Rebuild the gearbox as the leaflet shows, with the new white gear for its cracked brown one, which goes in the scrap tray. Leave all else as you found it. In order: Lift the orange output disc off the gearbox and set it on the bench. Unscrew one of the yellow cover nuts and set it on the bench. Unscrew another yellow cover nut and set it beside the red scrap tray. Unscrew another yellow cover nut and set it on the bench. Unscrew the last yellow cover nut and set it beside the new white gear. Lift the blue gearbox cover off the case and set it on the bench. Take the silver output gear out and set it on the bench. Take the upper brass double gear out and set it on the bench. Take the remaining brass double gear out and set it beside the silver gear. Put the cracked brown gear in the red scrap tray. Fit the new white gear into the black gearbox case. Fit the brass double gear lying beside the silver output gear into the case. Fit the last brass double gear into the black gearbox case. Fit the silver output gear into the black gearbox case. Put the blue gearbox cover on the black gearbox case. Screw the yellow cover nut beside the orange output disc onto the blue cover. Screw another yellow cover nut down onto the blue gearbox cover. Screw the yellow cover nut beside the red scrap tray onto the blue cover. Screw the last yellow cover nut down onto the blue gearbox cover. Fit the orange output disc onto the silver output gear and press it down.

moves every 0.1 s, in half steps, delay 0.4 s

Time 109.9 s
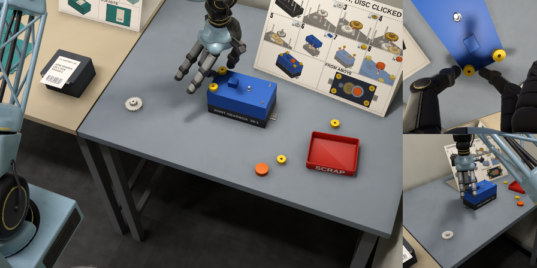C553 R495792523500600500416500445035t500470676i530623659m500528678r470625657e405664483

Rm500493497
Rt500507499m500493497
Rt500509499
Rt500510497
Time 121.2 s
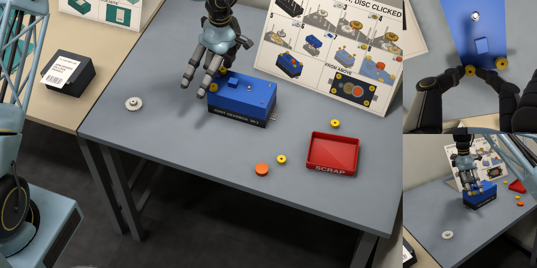C553 R496792524500600500449500414020t500479676i530628654m500521677r470626655e408661479

R501500496500402500500
R501500496500402500500
R503500495500402500500
R503500497500400500500
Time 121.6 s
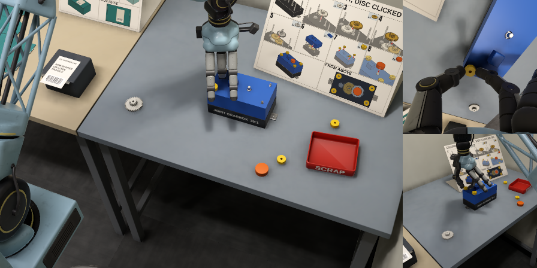C553 R495792524500600500508500400020t500479676i530628654m500521677r470626655e413658475

R503500497500400500500
R505500497500400500500
R505500497500400500500e541494464
R505500497500400500500
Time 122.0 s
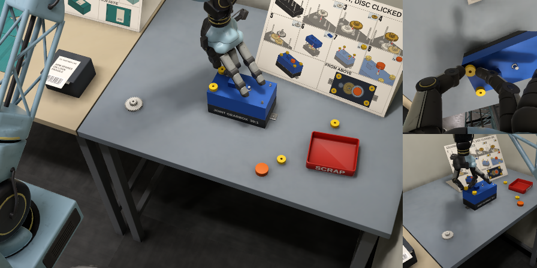C553 R495792524500600500579500438020t500479676i530628654m500521677r470626655e421655467

R505500497500400500500
R504500499500400500500
R504500499500402500500
R506500499500402500500
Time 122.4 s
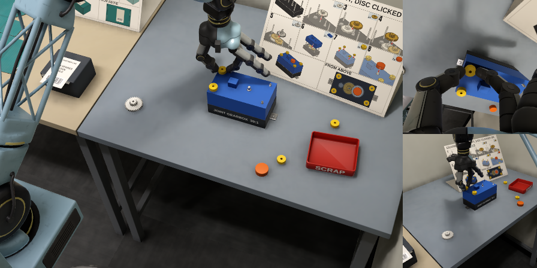C553 R495792524500600500600500507020t500479676i530628654m500521677r470626655e428653460

R504500501500400500500
R504500501500400500500
R504500501500400500500
R502500500500400502500
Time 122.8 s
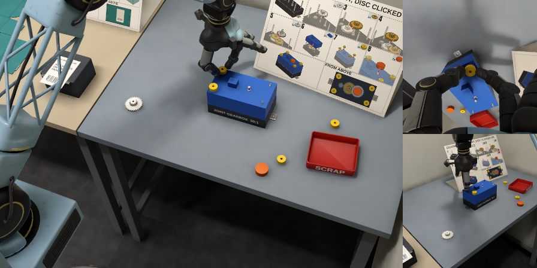C553 R495792524500600500569500572019t500479676i530628654m500521677r470626655e435653454

R502500500500400502500
R501500502500400500500
R501500502500400500500
R500500502500402500500
